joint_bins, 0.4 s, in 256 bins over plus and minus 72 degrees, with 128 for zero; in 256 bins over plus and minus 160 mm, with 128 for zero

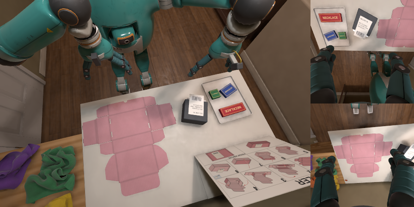R joints 117 46 -51 95 107 -115 -9, 436 -60 332, 0 0 -100, 0 100 0, 126, tips 0 -75 146, 12 74 147, -12 74 147. L joints 108 77 -55 90 -76 114 -47, 493 305 319, 0 0 -100, 0 -100 0, 126, tips 0 75 145, 12 -74 147, -12 -74 147. Torso joints 432. Base. Camera 741 43 751, -35 8 -93, 21 98 0

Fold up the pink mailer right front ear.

128 127 128 128 128 128 128 255 128 128 128 128 128 128 128 128 128 128 129 128 128 128 128 128 255 128 128 128 128 128 128 128 128 128 128 131 88 129
